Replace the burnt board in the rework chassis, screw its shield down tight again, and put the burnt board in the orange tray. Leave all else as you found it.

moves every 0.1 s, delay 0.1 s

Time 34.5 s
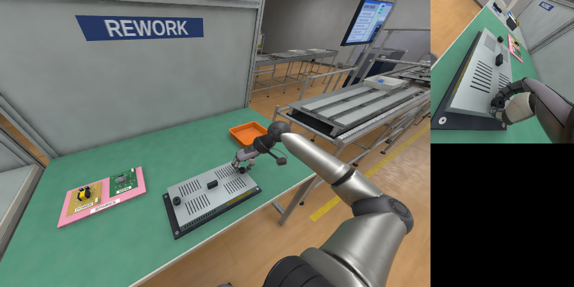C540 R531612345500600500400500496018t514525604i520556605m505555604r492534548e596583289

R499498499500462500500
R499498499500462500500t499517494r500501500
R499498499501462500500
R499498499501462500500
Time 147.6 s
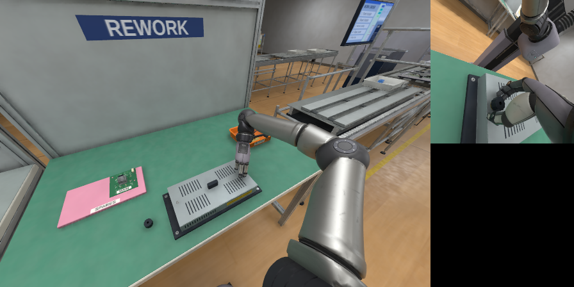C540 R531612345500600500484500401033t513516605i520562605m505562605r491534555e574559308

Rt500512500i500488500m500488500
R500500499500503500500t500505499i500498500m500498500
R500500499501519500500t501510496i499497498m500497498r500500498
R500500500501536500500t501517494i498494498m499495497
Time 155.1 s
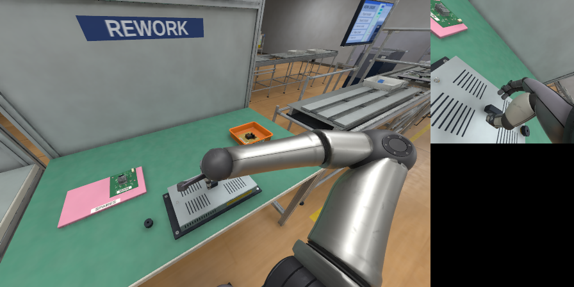C540 R495602325501600500467500595041t512512604i520566605m505566605r491534555e578548300

R459499478499445501500e492506510
R459500478499444501500e484500512
R459499479499444501500e477498516
R459499479499444501500e469501521
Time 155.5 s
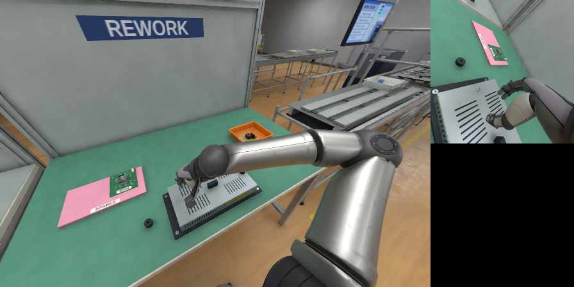C540 R481602317501600500415501552041t512512604i520566605m505566605r491534555e575549303

R458499479499445501500e462507526
R458500478499445501500e455513529
R458500478499445501500e448517529
R459503478499445501500
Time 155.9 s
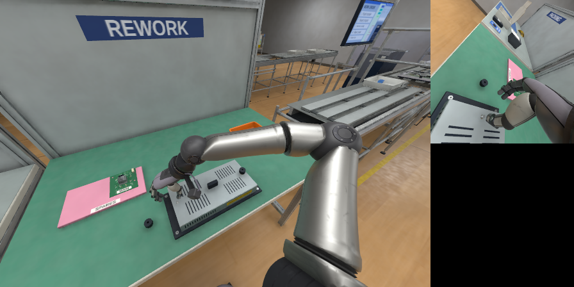C540 R467602310501600501401501487041t512512604i520566605m505566605r491534555e562550311

R461506478499445501500
R468512482499444501500
R477517486499446501500
R487521492499453501500e452527507
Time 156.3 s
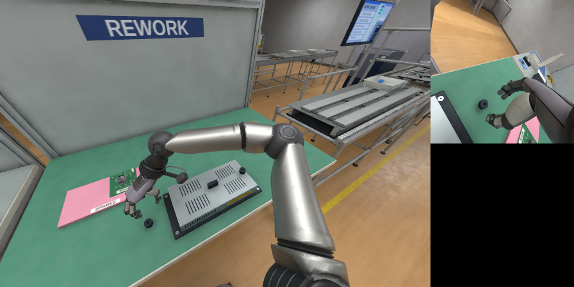C540 R454604302501600500431501428041t512512604i520566605m505566605r491534555e541556319

R494521496500463500500
R498515498500478500500
hold
hold
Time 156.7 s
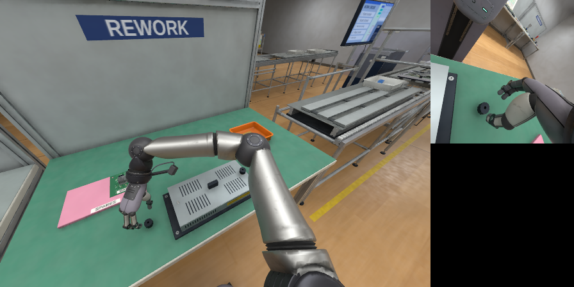C540 R450611300500600499473500404041t512512604i520566605m505566605r491534555e527564321

hold
hold
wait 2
R500506499
R499514499
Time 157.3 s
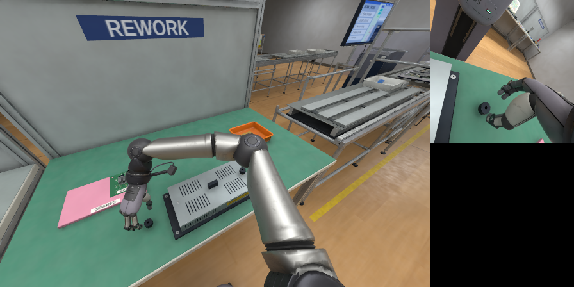C540 R450612300500600499475500403041t512512604i520566605m505566605r491534555e526564321

R499523499500499500500
R499528499t501504500i500496500m500496500
R500526499i500499500m500499500
R500520499t501509499i500497500m500497500r500500499
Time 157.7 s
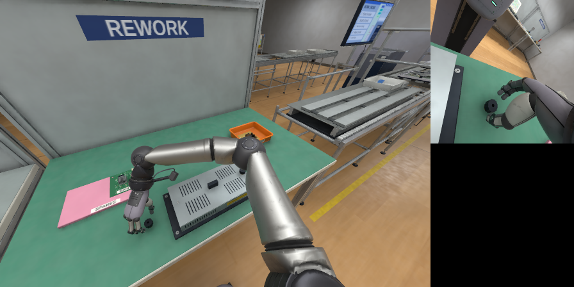C540 R450620300500600499475499403038t512514604i520565605m505565605r491534555e526567321

R500511499t500501500i500499500m500499500r500500501
R499505499501501500500t500505500i500497500m500497500r500500499
Rt500504500i500494500m500494500r500500501
Rt500510500i500489500m500489500
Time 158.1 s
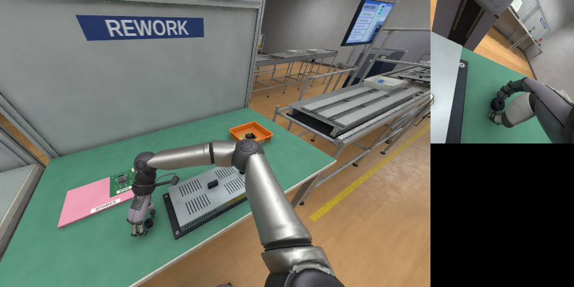C540 R450624300500600500475500403031t513519604i520562605m505562605r491534555e525569321

R500499499500500500500i500489500m500489500
Rt500503500i500499500m500499500
Rt501508498i499499499m500500499r500500498
Rt501514495i499497498m500498497
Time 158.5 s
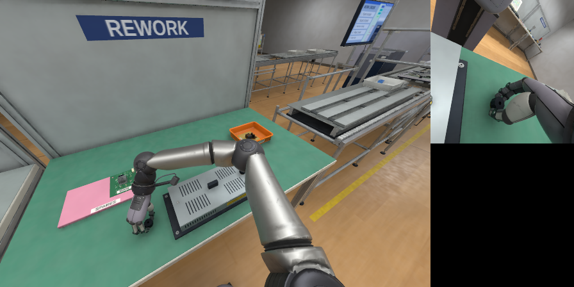C540 R450624300500600500475500403020t513523605i520556606m505556606r491534556e525569321

Rt501512496i499495498m500496498r500500497
Rt501512497i499491498m500493498
Rm500492498r500500498
Rr500500498
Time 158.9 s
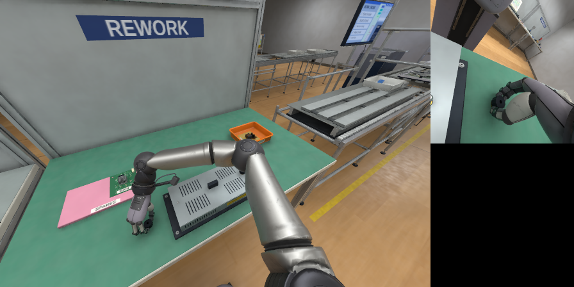C540 R450624300500600500475500403018t513525604i520557605m505556605r491534553e526569321

Rt501513496i499493498m500494498r500500498
hold
Rr500500498
R500498499500499500500
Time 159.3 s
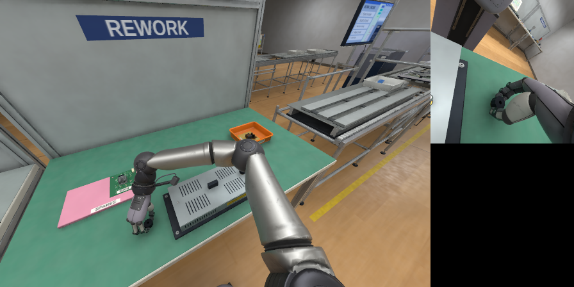C540 R450624300500600500475500403018t513525604i520556605m505555605r491534550e526569321

R500491499500493500500
R500482499500486500500r500501498
R499471499500477500500
R500465499500471500500
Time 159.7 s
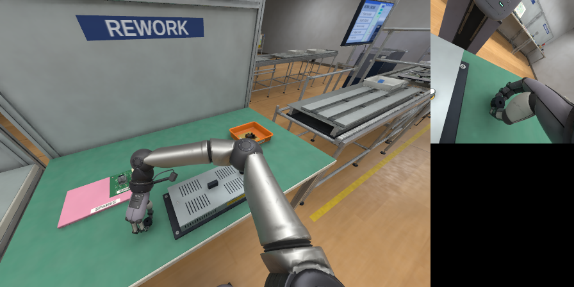C540 R450620300500600500485500401018t513525604i520556605m505555605r491535548e524568321

R504464501500467500500e478491493
R509468504500466500500r500501499
R517477509500466500500
R524486513501466500500
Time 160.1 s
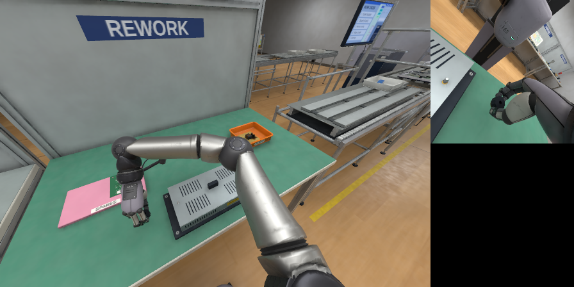C540 R452609302499600499525500403018t513525604i520556605m505555605r491536547e517565319

R531493517501466500500e505483497
R535497518501466499500e510474495
R537499519500468499500e514470494
R535501518500469499500e515473494
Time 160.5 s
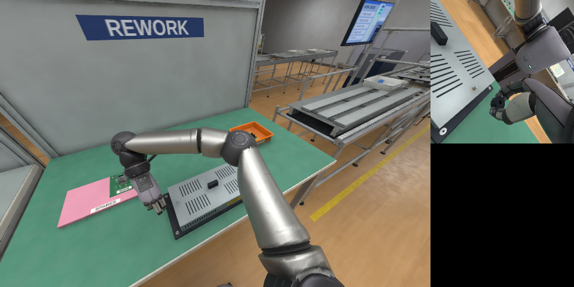C540 R463606308499600500562501422018t513525604i520556605m505555605r491536547e518559318

R527504515500472500500e510478494
R518507510500475500500e504485495
R509505504500484499500
R503503501500492499500
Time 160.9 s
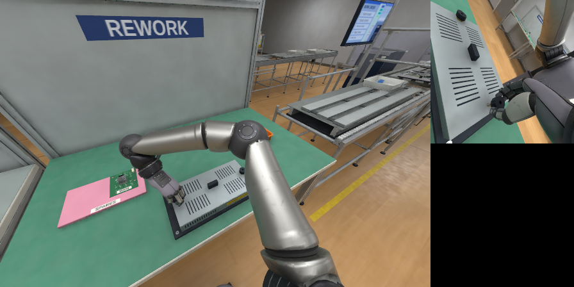C540 R472608313499600499584500446018t513525604i520556605m505555605r491536547e522552316

hold
hold
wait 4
R498500498
R498502497
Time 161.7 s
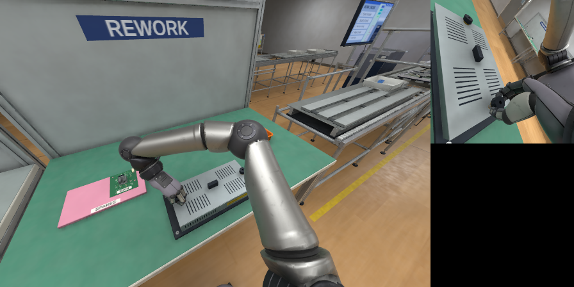C540 R473609313500600500586500450018t513525604i520556605m505555605r491536547e522551315

R498504498
R499506499
R500506499
R500506499
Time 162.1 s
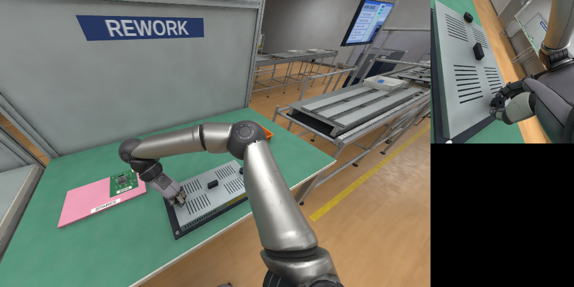C540 R472610313500600499586499449018t513525604i520556605m505555605r491536547e521552316

hold
hold
hold
Rt501515495
Rt501516495i499492498m499494498e503509504
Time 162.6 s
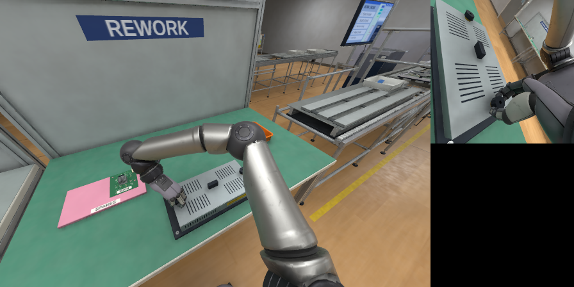C540 R472612313500600500586500449018t513525604i520556605m505555605r491536547e521552316

Rm499493498e504519508
Re505525510
R500500499500501500500e505525509
R501500499501510500500
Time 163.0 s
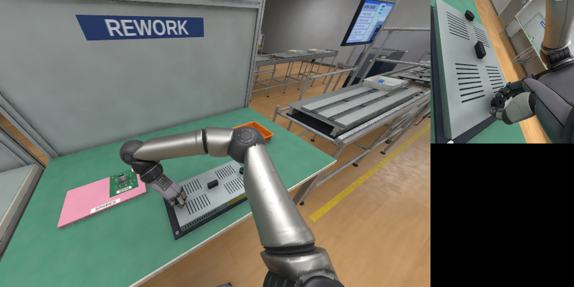C540 R472611313500600500586500450018t513525604i520556605m505555605r491536547e522557318

R502500499501522500500
R502500499500539500500
R502500499500553500500
R501500499500562500500
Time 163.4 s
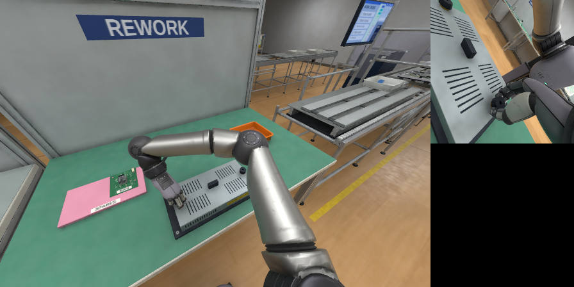C540 R473611313500600500567500426018t512525604i520555605m505555605r491536547e526561320

R501499499500565500500e544500502
R501500499499566500500
R500500499499566500500
R500500499499566500500e555497491
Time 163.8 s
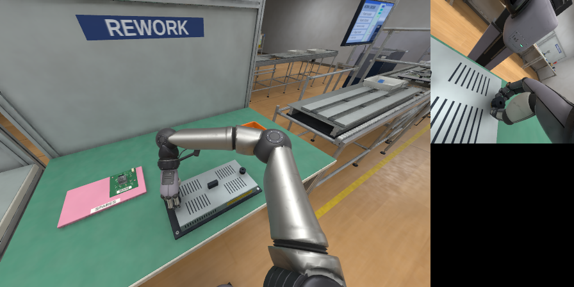C540 R473612313500600500495500400018t512525604i520555605m504555605r491536547e539560320

R500499499500566500500
R500499499500566501500
R500500499500566501500t504516494e545488480
R499500499500563501500
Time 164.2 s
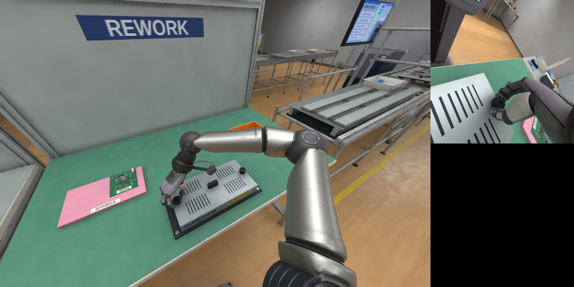C540 R473612313501600501424501435018t512525604i520556605m504555605r491536547e557558317

R499499499500559501500
R499499498500554501500e511467478
R499499498500550501500
R499499499499547501500e489459479
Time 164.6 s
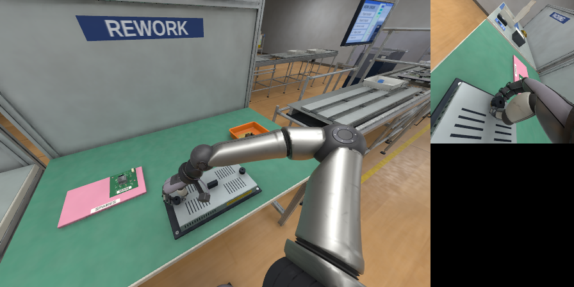C540 R473612313501600501400501500018t514525604i520556605m504555605r491536547e567550309

R499499499499547500500e483465484
R499499499500548500500t501516495e479475492
R499499500500551500500
R498499500501556500500e460478497
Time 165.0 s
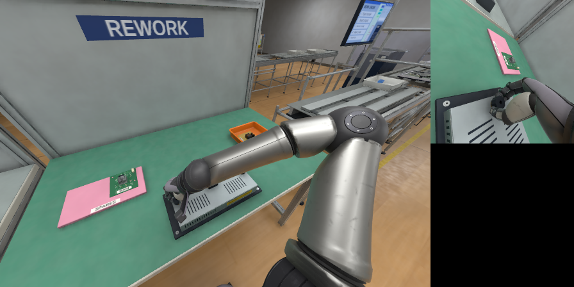C540 R473612313501600499416501554018t513525604i520556605m504555605r491536547e562538303

R498499500501561500500
R498499500501564500500
R499499500501564500500
R499499500501555500500e448488491
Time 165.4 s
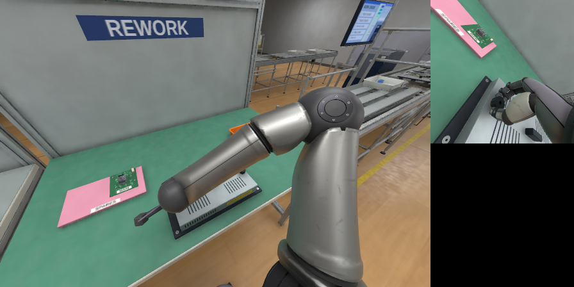C540 R473611313500600500474500597018t513524604i520555605m505554605r491536547e546529301

R499499500500543500500t501513496i499495498m500496498
R500499500500526500500t500504499i500498500m500499500
Rt501499500i500501500m500501500
R500500500500504500500t501498500i500503500m500502500
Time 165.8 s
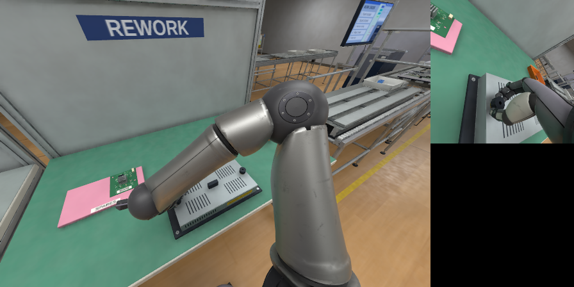C540 R473611313500600500522500598019t512523604i520556605m504555605r491536547e531526298

Rt501497500i500504500m500503500
Rt501497500i500505500m500504500
Rt500495500m500506500r500499504
Rr500498505
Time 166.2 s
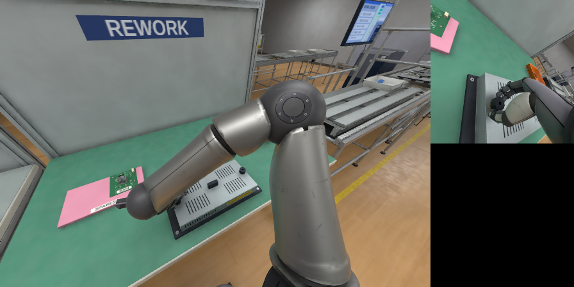C540 R473612313500600500523500597027t513520604i520560605m505559605r491536547e530526298

Ri500501500m501503500r500498506
R500499500500497500500r500499505
R500499500500486500500
R500499500500471500500r500500502e526503506
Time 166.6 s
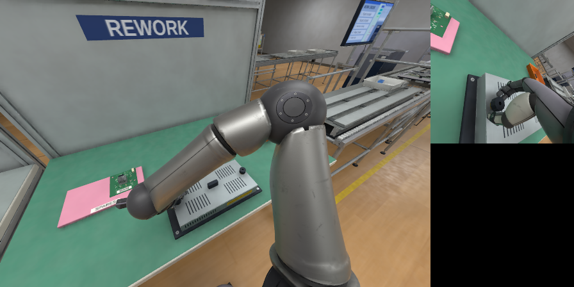C540 R473612313500600500521500598033t513516604i520562605m505562605r491534554e530526298

R500499499500454500500
R500499499500442500500r500500501
R500500499500435500500e565525512
R500500499500435500500
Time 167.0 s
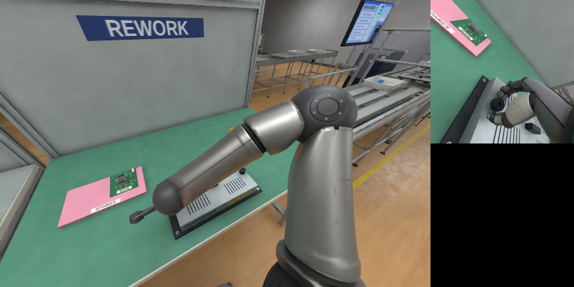C540 R473612313500600500465500594033t513516604i520562605m506562605r491534555e543528301

R500499499500440500500
R499499499500446500500
R499499499500450501500e528527508
R498500500500452501500e523537515
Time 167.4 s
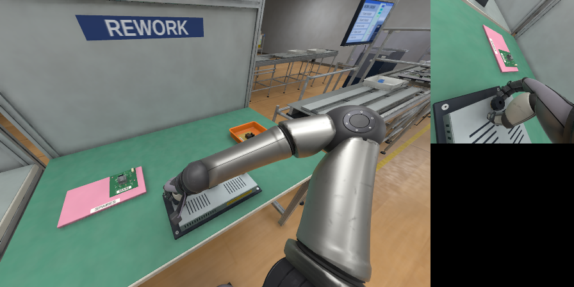C540 R473611313501600499412501547033t513516604i520562605m506562605r491534555e561537303

R499499501500453501500
R500500501501451501500
R500499500501447500500
R499500499500444500500
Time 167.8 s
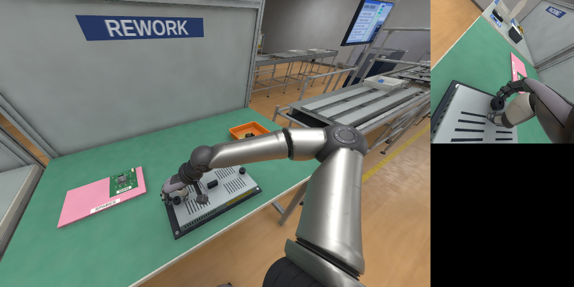C540 R473612313500600500400500491033t513516604i520562605m506562605r491534555e567550309

R499499499500439500500
R499500498500435501500e463519521
R499499498500432501500
R499499498499431501500
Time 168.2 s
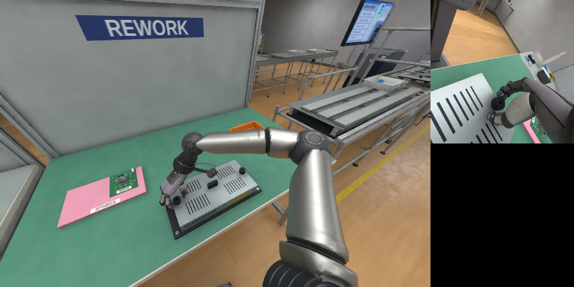C540 R473612313500600500433501426033t513516604i520562605m506562605r491534555e559558316

R499499499500431500500
R499500499500432500500e446504507
R499500499501432500500
R499500499501435499500
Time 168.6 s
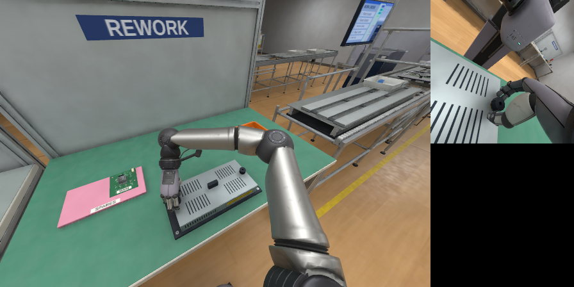C540 R473612313499600499510500401033t513516604i520562605m506562605r491534555e541561320

R499499499501445499500e461486493
R500499499501458499500
R500499499501476500500
R501500499501489500500e495504501
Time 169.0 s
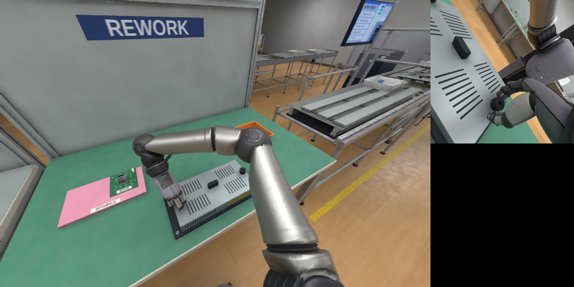C540 R473611313500600499568500426033t513516604i520562605m506562605r491534555e527558319

R500500500t500504500i500496500m500496500e500510503
Rt500512500i500488500m500488500e502510503
R500499500500502500500
R500499499500511500500t500503500i499499500m500498500
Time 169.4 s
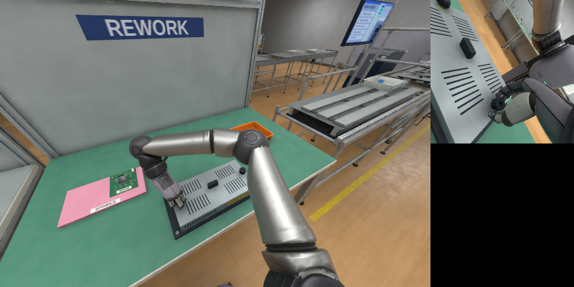C540 R473612313500600500571500430021t513522605i521555606m506556606r491534555e526560319

R500499499500524500500t501508497i498498498m499497497r500500498
R500500499500542500500t502515495i498495498m499494497
R500499499500556500500t502517495i499493498m499493497r500500497e536502503
R500499499500565500500i499492498m500492497
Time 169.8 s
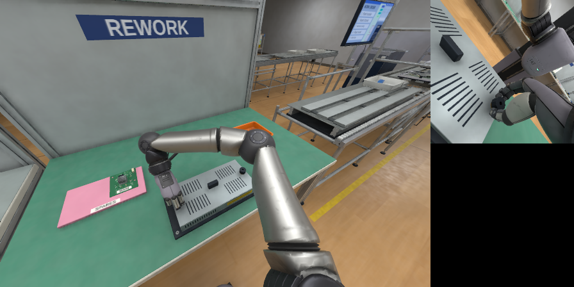C540 R473612313500600500544500410019t512524604i520555605m505555605r491534554e530560320

R500499499500567500500t502516495i499491497r500500498
R500499499500568500500r500500498
R500499499499568500500r500500498e555497489
R500499499499568500500
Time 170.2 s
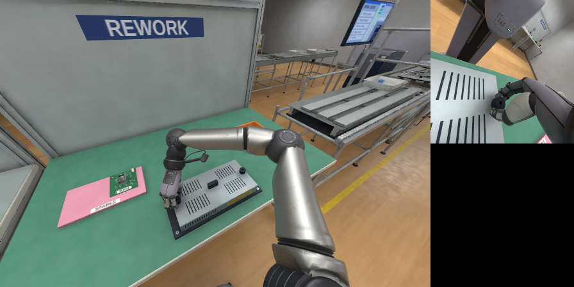C540 R473612313500600501464501407018t512524604i520554605m505555605r491534551e547560320

R499499499500568501500i499492498r500500498
R499499499500565501500
R499499499500562501500e528476478
R499499499500556501500r500501498
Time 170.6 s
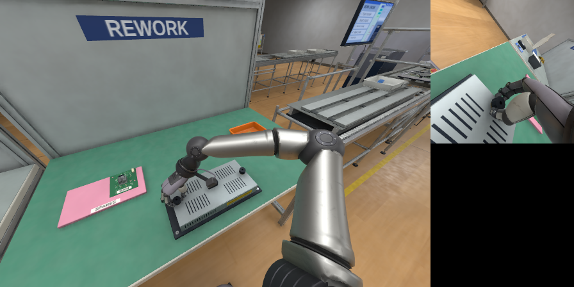C540 R472612313501600500407501462018t513524604i521555605m505555605r491534549e563556314

R499499499500551501500
R499499499500547500500e492457478
R499499499499546500500e485463482
R499499500500547500500r500501499e484479493
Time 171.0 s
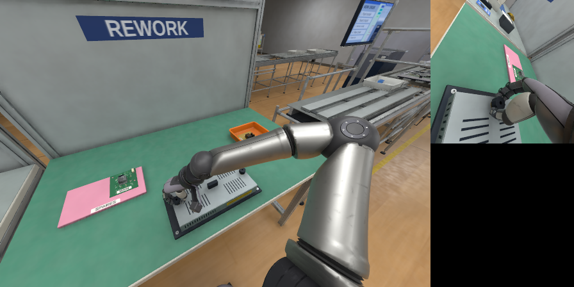C540 R473612313500600500403500523018t513524604i521555605m505555605r491535547e566544306

R499499500500548500500e480487500
R499499500500554500500
R499499500500560500500
R499499500501566500500
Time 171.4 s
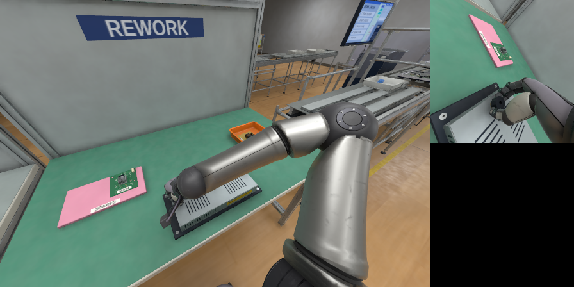C540 R473612313501600499434501575018t513524604i521555605m505555605r491536547e558536304

R499499500501567500500e435478491
R499499500501559500500
R500499500501547500500t501514496i498493498m500494498
R500499500501530500500t500506498i499497499m500498499
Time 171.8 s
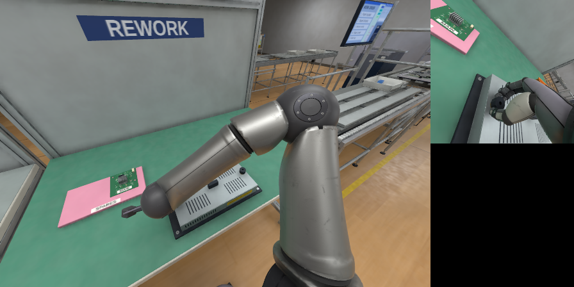C540 R473612313500600500504500600018t513524604i521554605m505554605r491536547e537528301

R500499500500515500500t501500500i500501500m500501500
Rt500499500i501502500m500502500
Rt501498500i500504500m500503500
Rt500497500i500504500m500504500
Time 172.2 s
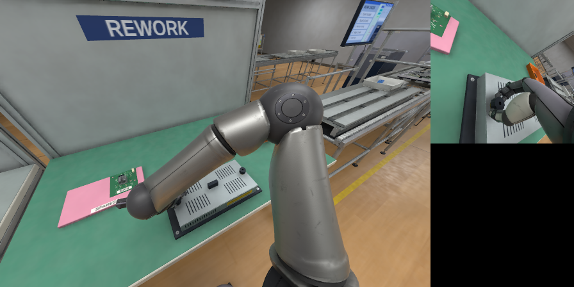C540 R473612313500600500523500597022t513521604i521556605m505556605r491536547e530527299

Rt500495500i500506500m500505500r500499503
Ri499504500m500504500r500498505
Rr500498506
R499500499500498500500t500499500r500499505
